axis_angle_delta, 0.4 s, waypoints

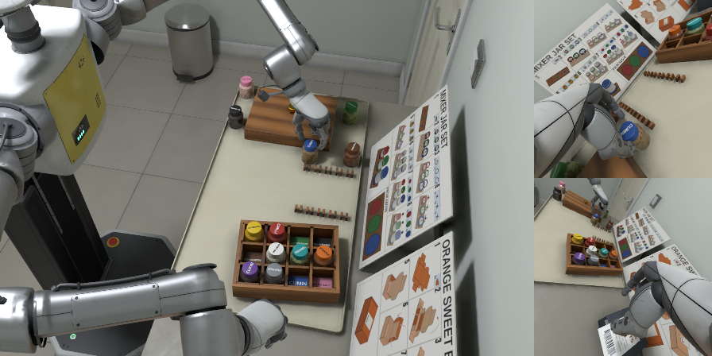R 614 -443 194, -1 0 -100, 57 82 -1, 32, tips 13 17 134, 16 84 135, 7 47 80, -11 44 72. L 651 194 78, 6 -3 -100, -89 44 -6, 31, tips 13 -18 134, 16 -82 136, 7 -47 80, -11 -44 71. Base. Camera 694 -827 1099, -11 64 -76, 99 16 0

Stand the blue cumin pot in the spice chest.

right position: 0.0 0.0 0.0; gripper: 3.1; thumb: 0.0 0.0 0.0; index: 0.0 0.0 0.0; middle: 0.0 0.0 -0.1; ring: 0.0 0.0 0.0
left position: -0.1 0.1 -1.2; rotation: 0.51 -0.10 0.86 0.1; gripper: 2.1; thumb: 0.1 -0.5 0.0; index: 0.0 1.1 0.0; middle: 0.0 0.0 0.0; ring: -0.1 0.0 -0.1
base: 0.0 0.0 0.0
